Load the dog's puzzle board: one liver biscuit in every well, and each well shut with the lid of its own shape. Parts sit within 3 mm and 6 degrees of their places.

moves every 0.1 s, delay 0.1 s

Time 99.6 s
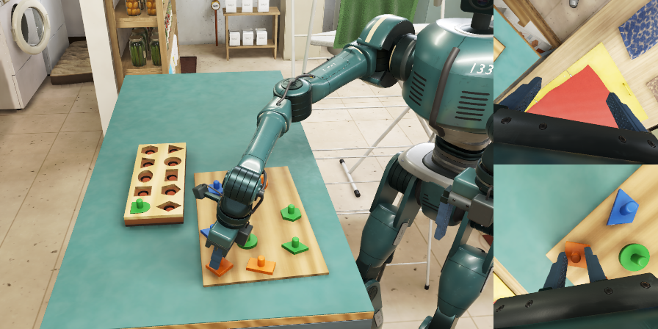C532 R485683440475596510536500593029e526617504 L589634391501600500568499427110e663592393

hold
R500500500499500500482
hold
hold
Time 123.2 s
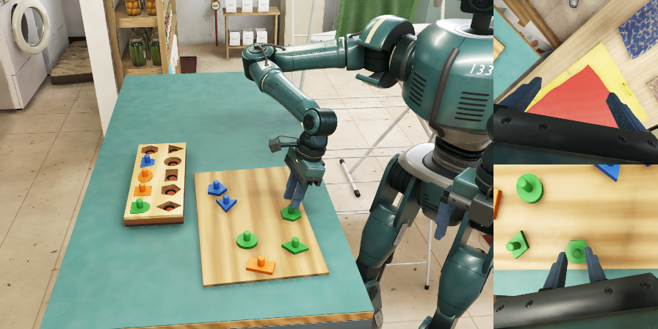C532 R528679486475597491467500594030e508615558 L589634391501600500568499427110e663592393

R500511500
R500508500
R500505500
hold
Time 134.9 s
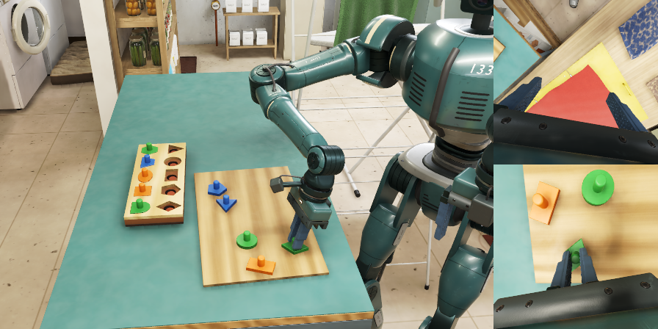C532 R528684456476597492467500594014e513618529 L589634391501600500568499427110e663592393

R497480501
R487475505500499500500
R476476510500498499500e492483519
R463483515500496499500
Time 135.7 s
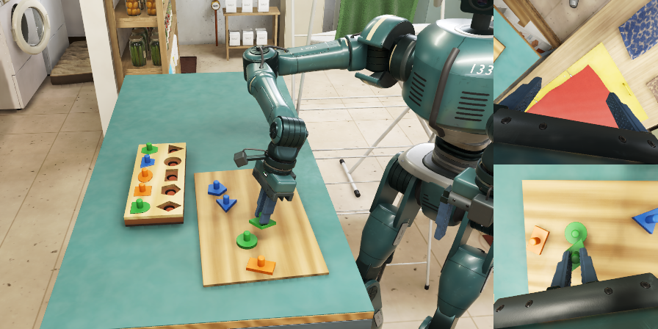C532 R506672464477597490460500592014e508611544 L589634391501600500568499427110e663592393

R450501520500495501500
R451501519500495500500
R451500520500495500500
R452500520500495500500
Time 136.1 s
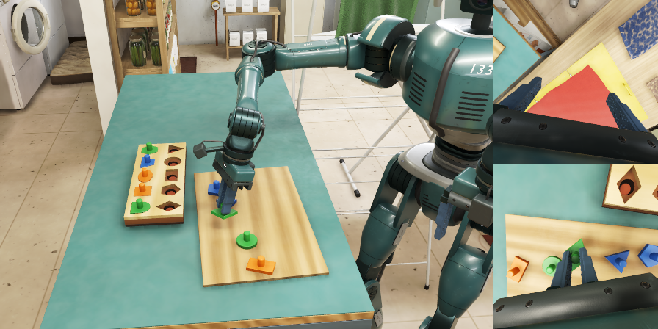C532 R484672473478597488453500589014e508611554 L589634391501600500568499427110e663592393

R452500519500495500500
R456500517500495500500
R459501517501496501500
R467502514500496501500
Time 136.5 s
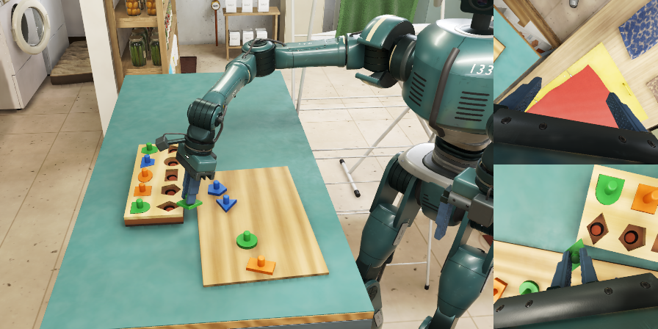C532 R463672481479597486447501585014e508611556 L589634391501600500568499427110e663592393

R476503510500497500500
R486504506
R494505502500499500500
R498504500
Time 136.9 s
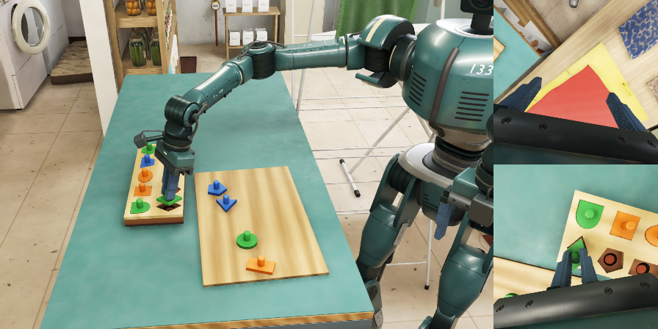C532 R452674486479597486444500583014e508612555 L589634391501600500568499427110e663592393

hold
R500500500
hold
hold
R500505500
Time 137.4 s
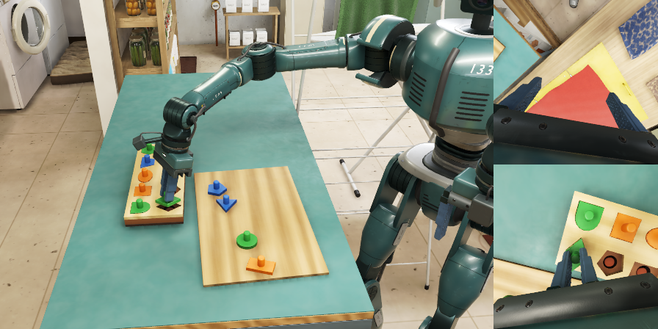C532 R452675486479597485443500582014e508613554 L589634391501600500568499427110e663592393

R501509500e500500499
R501510500
R501508500
R501507500
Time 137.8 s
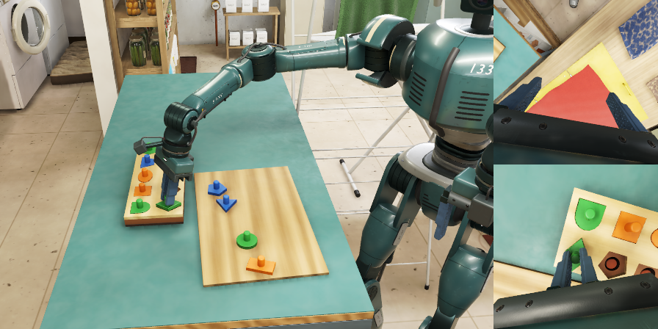C532 R452678486479597485443500582014e508613554 L589634391501600500568499427110e663592393

R500505500
hold
hold
R500501500501501500510
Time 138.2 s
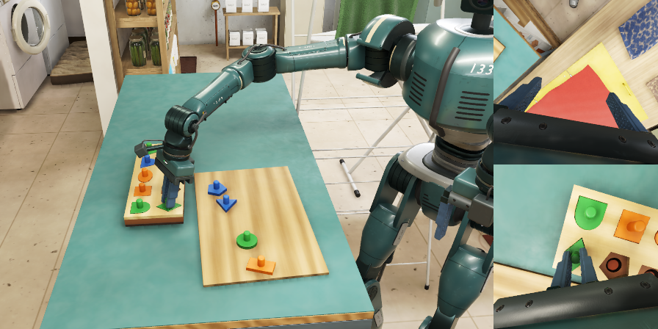C532 R452680486479597485443500582014e508614554 L589634391501600500568499427110e663592393

R500499500501501500515
R500490499501500499500
R502480501501499497500
R514480512503498496500
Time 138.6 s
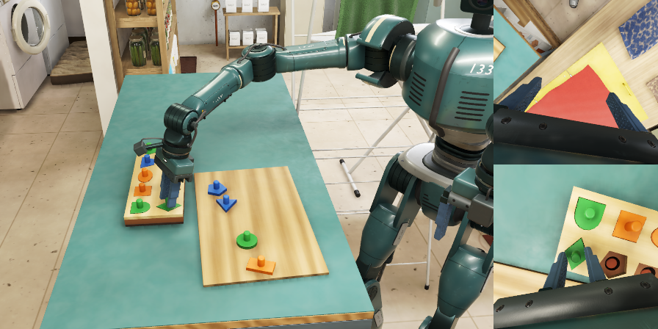C532 R452677486480597487443500582029e508613553 L589634391501600500568499427110e663592393

R526487524504497494500
R536493534505497493500
R540498537506497492500
R540502537506497492500
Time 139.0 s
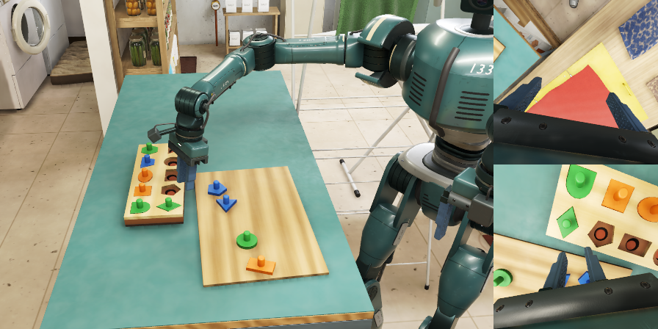C532 R465672497489599492440500580029e508610564 L589634391501600500568499427110e663592393

R537505533505498493500
R529509526504498494500
R520513519503498496500
R511514510502499497500
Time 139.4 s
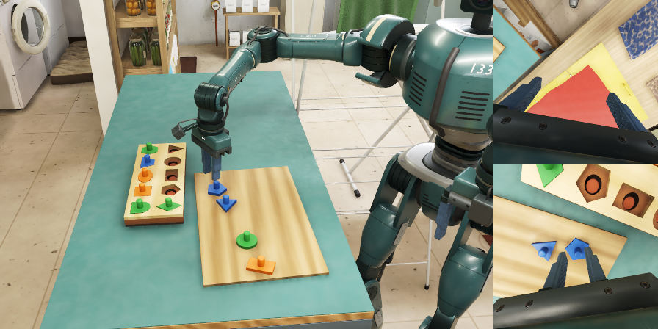C532 R479674510498600499437500578029e512609577 L589634391501600500568499427110e663592393

R504511503
R501506500
hold
hold
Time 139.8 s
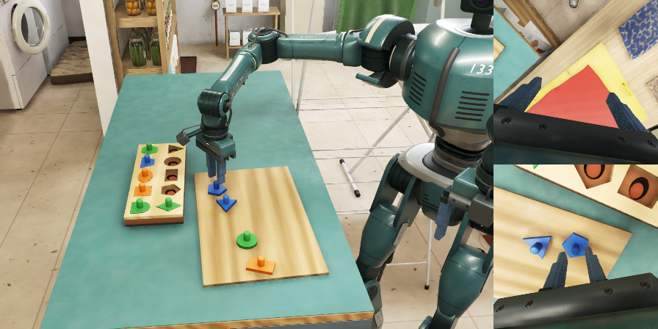C532 R481678512500600500437500577029e512611579 L589634391501600500568499427110e663592393

R499506500
R498512499
R499513500
R500511500
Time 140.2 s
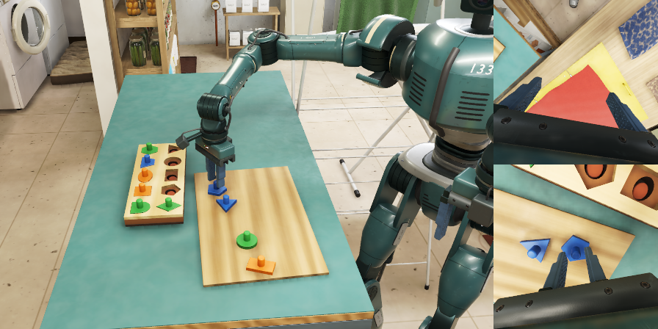C532 R481682511500600500437500577029e512611578 L589634391501600500568499427110e663592393

R500508500
R499504500
R500502500
hold
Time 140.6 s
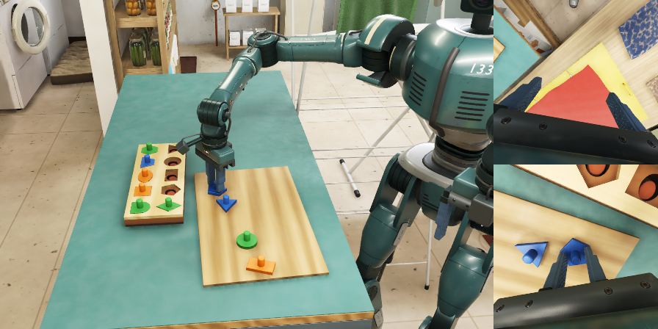C532 R480685512500600500437500577029e512613578 L589634391501600500568499427110e663592393

hold
R500500500501500500482
hold
hold
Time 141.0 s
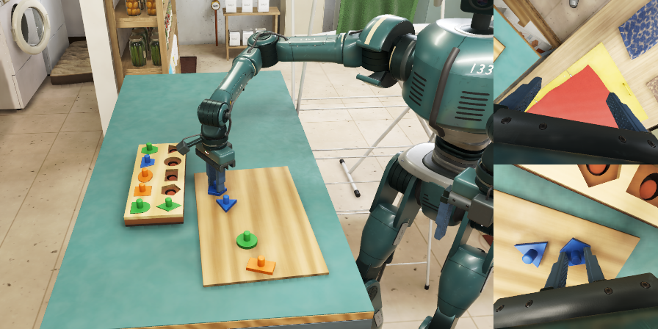C532 R481685511500600501437500577022e512613578 L589634391501600500568499427110e663592393

hold
hold
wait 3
R500491500
R498482500e500490503
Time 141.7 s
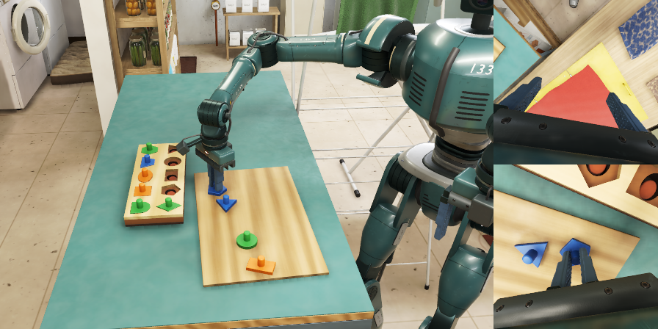C532 R481684512500600501437500577014e512613577 L589634391501600500568499427110e663592393

R489477497499499500500
R478476494
R467482491500498500500
R459490489500496500500
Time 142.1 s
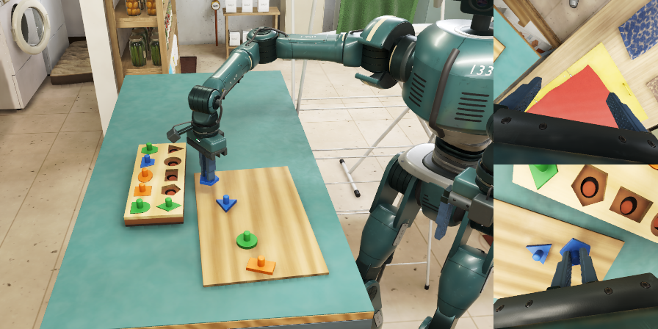C532 R474674510500600500436500576014e511609576 L589634391501600500568499427110e663593393

R458497489500496500500
R461500490500497501500
R469502492500498501500
R477503494500498501500
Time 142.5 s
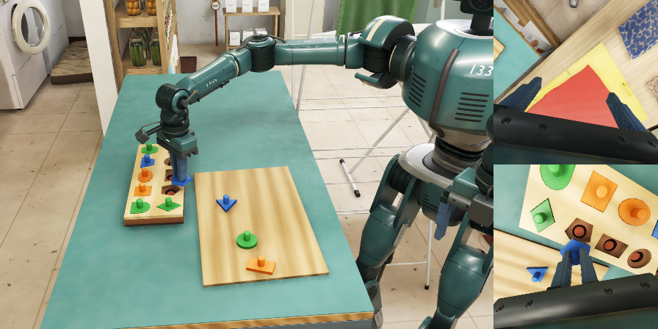C532 R456673505500600500432500573014e508610561 L589634391501600500568499427110e663593393

R486505497
R494506499500499500500
R498504500
hold
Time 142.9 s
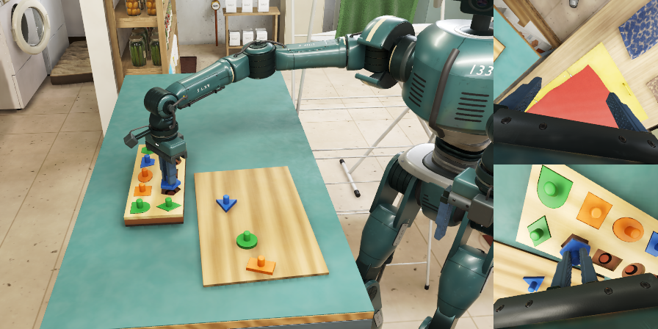C532 R451675504500600500430500572014e508611553 L589634391501600500568499427110e663593393

hold
R500505499
R499510499
R500510500
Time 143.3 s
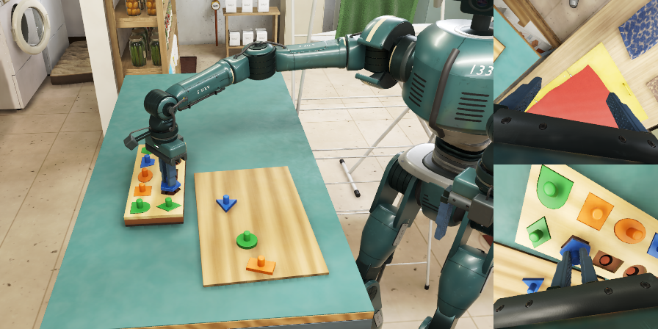C532 R451676504500600500430500572014e508612552 L589634391501600500568499427110e663593393

R500508500
R500507500501500501500
R500505500
R500502500500500500500
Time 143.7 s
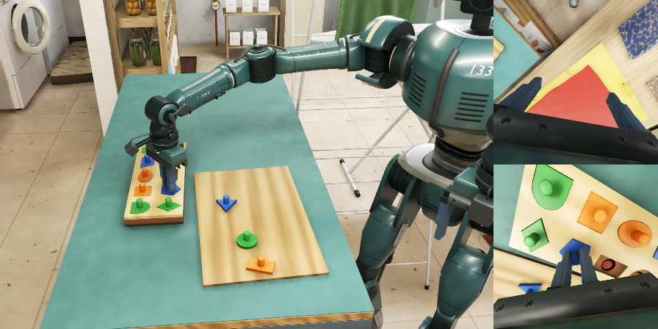C532 R450680504499600501430499572014e508613551 L589634391501600500568499427110e663593393

hold
hold
R500500500500500500510
R500499500500500500515
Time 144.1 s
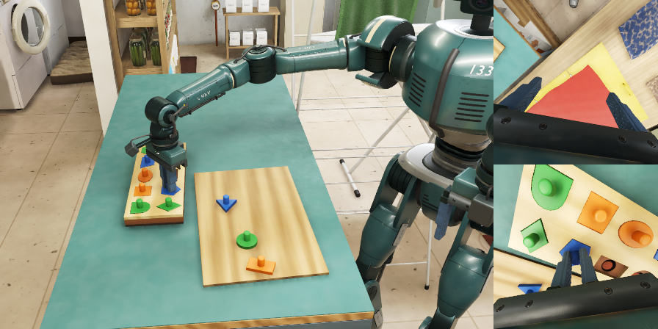C532 R450680504500600500430500572014e508614551 L589634391501600500568499427110e663593393

R500490500
R502481498
R511480488
R522485476500499500500
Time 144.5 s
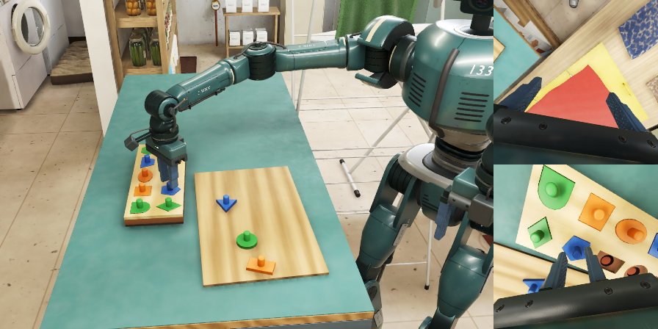C532 R451675503500600500430500572029e508612552 L589634391501600500568499427110e663593393

R531491465500498500500
R537497460500498500500
R538500459
R538500459500499500500
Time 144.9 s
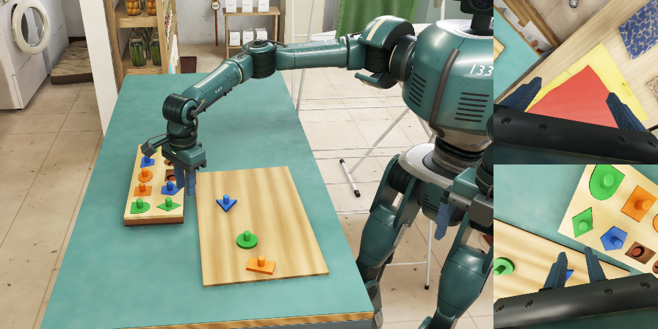C532 R466672487499600500429499570029e508610550 L589634391501600500568499427110e663593393

R537500460500498499500
R538500459
R539500458500498500500
R539500458e507498469
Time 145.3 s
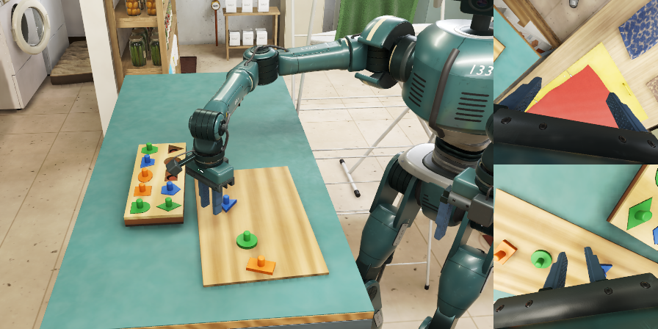C532 R482672469500600500427500568029e509610541 L589634391501600500568499427110e663593393

R538500459500498500500e509497467
R538501459
R535503462499499500500
R532505466499499500500
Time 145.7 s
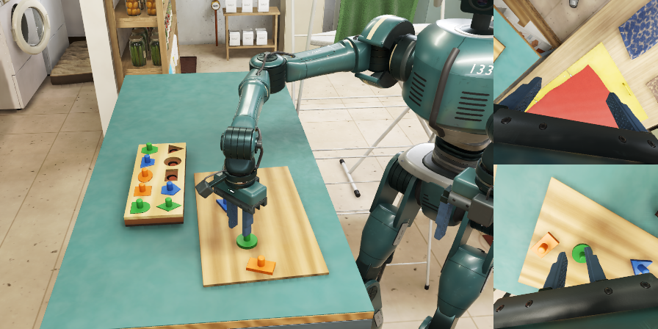C532 R499672451500600501425499567029e512610526 L589634391501600500568499427110e663592393

R524508474500499500500
R516512483500499500500
R508513491
R503511497
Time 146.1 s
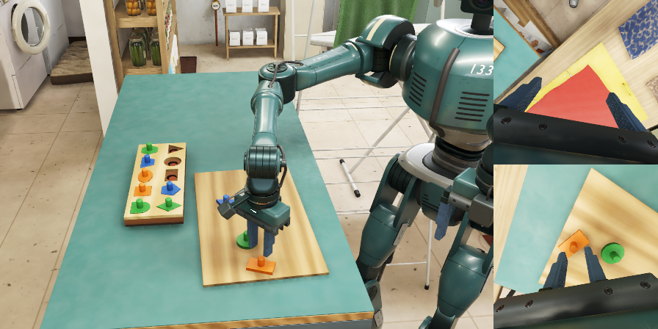C532 R508676441500600500424499566029e518612515 L589634391501600500568499427110e663592393

hold
R500501500
hold
hold
R499506500
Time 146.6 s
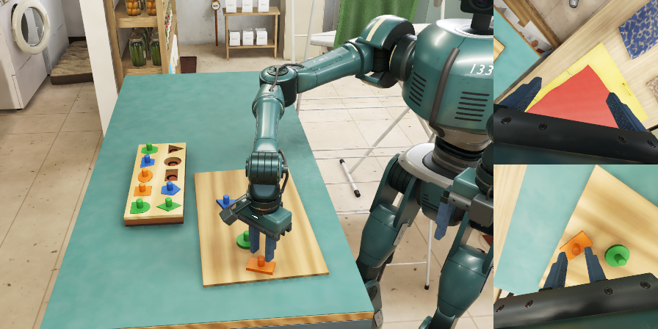C532 R509678440500600500424500566029e518614514 L589634391501600500568499427110e663592393

R498512499
R498513499
R499511499
R500507500
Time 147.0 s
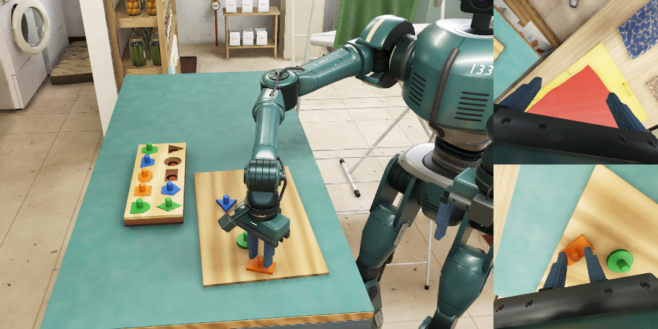C532 R508683440500600500425500566029e519616514 L589634391501600500568499427110e663592393

R500504500
R500502500
hold
R500500500500499500482
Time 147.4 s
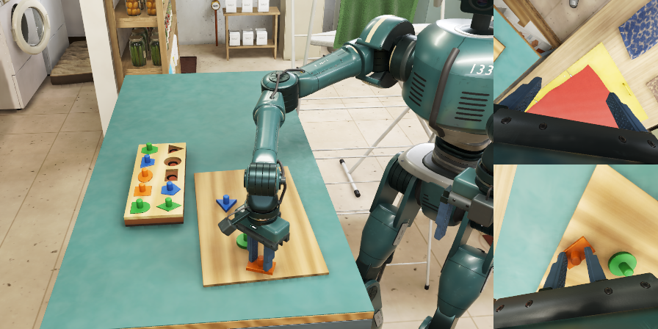C532 R508684440500600500424500566029e519617513 L589634391501600500568499427110e663592393

hold
hold
hold
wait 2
R500490501
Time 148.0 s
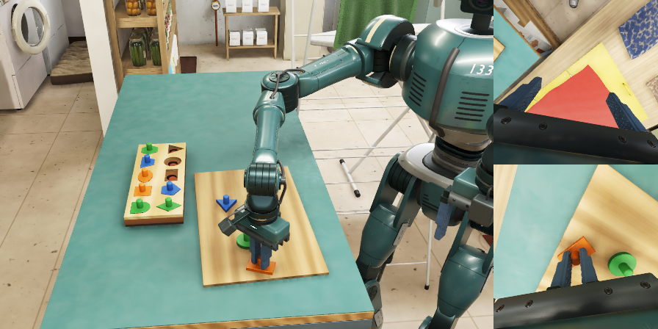C532 R508684440500600500424500565015e519617513 L589634391501600500568499427110e663592393

R499478502500501500500
R493470509500502500500
R486468518500505499500
R476475531500512499500
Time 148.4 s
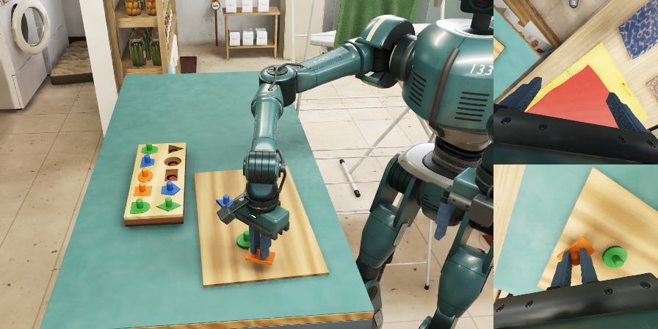C532 R507676442499600500425499566015e517613516 L589634391501600500568499427110e663592393

R468485542500518500500
R465494546500521500500
R465499547500521500500
R465500547501521500500
